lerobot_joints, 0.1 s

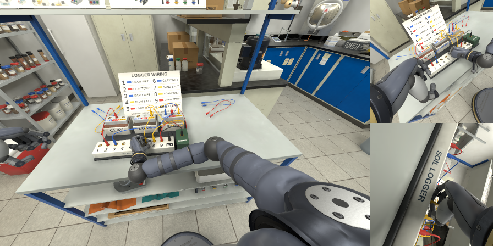R joints 58 8 -94 88 -24 -90 23, 604 -10 67, 69 -68 -25, 72 69 11, 0, tips 13 36 105, 19 56 108, 7 45 62, -10 43 56, -22 42 51. L joints 98 76 -88 103 115 -63 0, 496 298 244, -17 -30 -94, -86 51 -1, 14, tips 17 -27 107, 17 -68 108, 6 -43 74, -10 -41 66, -21 -39 60. Torso joints 713. Base. Head -22 42. Camera 124 -32 571, 69 -28 -67, -38 -92 0
{"right_j1.pos": 57.8, "right_j2.pos": 8.3, "right_j3.pos": -94.2, "right_j4.pos": 88.3, "right_j5.pos": -24.1, "right_j6.pos": -90.1, "right_j7.pos": 22.7, "right_grip.pos": 0, "right_thumb_x.pos": 12.8, "right_thumb_y.pos": 36.5, "right_thumb_z.pos": 105.4, "right_index_x.pos": 19.5, "right_index_y.pos": 55.7, "right_index_z.pos": 107.7, "right_middle_x.pos": 6.7, "right_middle_y.pos": 45.2, "right_middle_z.pos": 62.4, "right_ring_x.pos": -9.9, "right_ring_y.pos": 42.9, "right_ring_z.pos": 55.5, "right_little_x.pos": -21.9, "right_little_y.pos": 41.8, "right_little_z.pos": 50.9, "left_j1.pos": 98.0, "left_j2.pos": 76.3, "left_j3.pos": -87.7, "left_j4.pos": 102.5, "left_j5.pos": 114.8, "left_j6.pos": -62.9, "left_j7.pos": -0.5, "left_grip.pos": 14, "left_thumb_x.pos": 17.4, "left_thumb_y.pos": -26.7, "left_thumb_z.pos": 106.6, "left_index_x.pos": 17.4, "left_index_y.pos": -67.7, "left_index_z.pos": 107.9, "left_middle_x.pos": 6.2, "left_middle_y.pos": -43.4, "left_middle_z.pos": 74.0, "left_ring_x.pos": -10.1, "left_ring_y.pos": -40.5, "left_ring_z.pos": 66.1, "left_little_x.pos": -21.5, "left_little_y.pos": -38.9, "left_little_z.pos": 59.6, "t1.pos": 712.9, "forward.pos": 0.0, "left.pos": 0.0, "turn_left.pos": 0.0, "pan.pos": -22.3, "tilt.pos": 42.1}

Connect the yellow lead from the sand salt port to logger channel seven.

{"right_j1.pos": 57.4, "right_j2.pos": 8.1, "right_j3.pos": -94.6, "right_j4.pos": 87.2, "right_j5.pos": -23.8, "right_j6.pos": -89.5, "right_j7.pos": 22.9, "right_grip.pos": 0, "right_thumb_x.pos": 19.4, "right_thumb_y.pos": 53.2, "right_thumb_z.pos": 95.3, "right_index_x.pos": 21.7, "right_index_y.pos": 39.0, "right_index_z.pos": 96.7, "right_middle_x.pos": 6.7, "right_middle_y.pos": 44.4, "right_middle_z.pos": 63.1, "right_ring_x.pos": -10.2, "right_ring_y.pos": 42.3, "right_ring_z.pos": 56.1, "right_little_x.pos": -21.5, "right_little_y.pos": 41.8, "right_little_z.pos": 51.0, "left_j1.pos": 98.0, "left_j2.pos": 75.9, "left_j3.pos": -87.7, "left_j4.pos": 101.9, "left_j5.pos": 114.9, "left_j6.pos": -63.0, "left_j7.pos": -0.7, "left_grip.pos": 15, "left_thumb_x.pos": 17.5, "left_thumb_y.pos": -26.5, "left_thumb_z.pos": 106.8, "left_index_x.pos": 17.4, "left_index_y.pos": -67.7, "left_index_z.pos": 107.9, "left_middle_x.pos": 6.2, "left_middle_y.pos": -43.4, "left_middle_z.pos": 74.1, "left_ring_x.pos": -10.1, "left_ring_y.pos": -40.5, "left_ring_z.pos": 66.1, "left_little_x.pos": -20.6, "left_little_y.pos": -39.0, "left_little_z.pos": 59.6, "t1.pos": 712.2, "forward.pos": 0.0, "left.pos": 0.0, "turn_left.pos": 0.0, "pan.pos": -22.2, "tilt.pos": 42.1}
